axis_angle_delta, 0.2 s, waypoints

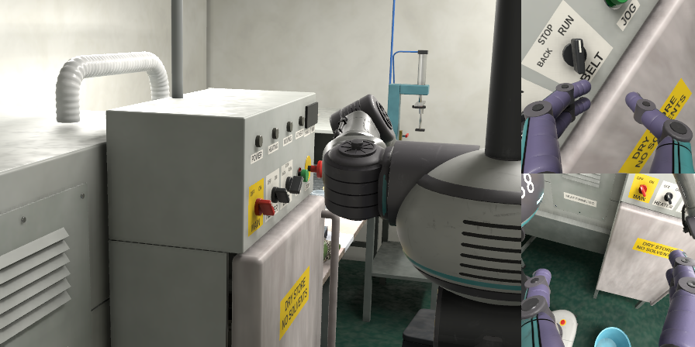R 232 -81 1274, -8 94 -34, 94 18 28, 83, tips 0 -50 96, 8 49 97, -8 49 97. L 500 305 1182, 40 87 -30, 49 -48 -73, 25, tips 0 19 96, 8 -18 97, -8 -18 97. Camera -941 24 1512, 94 29 -19, 30 -96 2

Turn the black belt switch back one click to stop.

right position: 0.0 0.0 0.0
left position: 0.8 2.3 0.3; rotation: 0.69 -0.34 0.64 2.3; gripper: 2.6; thumb: 0.0 0.0 0.0; index: 0.0 -0.1 0.0; middle: 0.0 -0.1 0.0
